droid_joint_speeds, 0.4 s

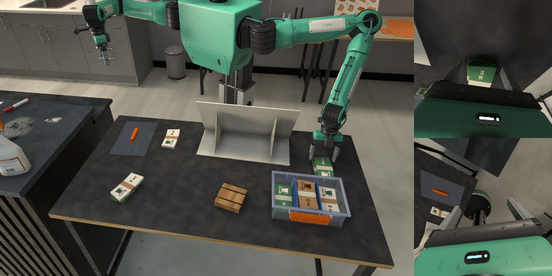R joints 92 83 -81 124 -84 99 -115, 423 -419 323, 0 -1 -100, -39 -92 1, 110. L joints 79 132 -131 120 59 -33 33, 105 621 29, 19 10 -98, -52 85 -1, 86. Torso joints 787. Base. Camera 1097 824 893, -58 -51 -64, -64 77 -2

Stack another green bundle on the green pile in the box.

[0.00, 0.00, 0.00, 0.00, 0.00, 0.00, 0.00, 0.00, 0.01, 0.00, 0.00, 0.00, 0.00, 0.00, 0.00, 0.48, 0.000, 0.000, 0.000, 0.000]
